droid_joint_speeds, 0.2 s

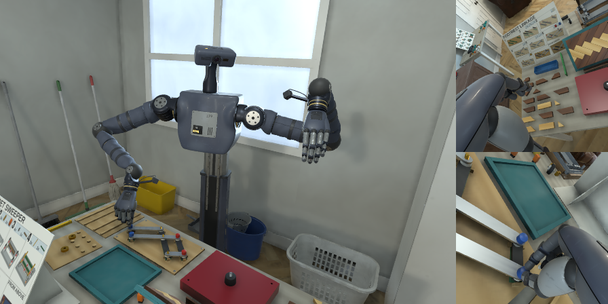R joints 37 64 -85 122 6 -52 74, 395 -220 54, 1 0 -100, 98 22 1, 0, tips 15 38 124, 16 55 125, 6 44 75, -10 40 66, -21 39 60. L joints 8 78 34 116 83 -99 19, 406 454 471, 0 0 -100, -100 0 0, 96, tips 15 12 123, 21 -106 124, 4 -106 125, -13 -107 122, -28 -104 102. Torso joints 784. Base. Camera 1260 415 718, -92 -24 -30, -27 96 6

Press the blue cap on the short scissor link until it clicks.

[0.00, 0.00, 0.00, 0.00, 0.00, 0.00, 0.00, 1.00, 0.000, 0.000, 0.000, 0.000, 0.006, 0.000, 0.000, 0.000, 0.000, 0.000, 0.000, 0.000, 0.000, 0.000, 0.000, 0.00, 0.00, 0.00, 0.00, 0.00, 0.00, 0.00, 0.00, 0.000, 0.000, 0.000, 0.000, 0.000, 0.000, 0.000, 0.000, 0.000, 0.000, 0.000, 0.000, 0.000, 0.000, 0.000, -0.001, 0.000, 0.000, 0.00]
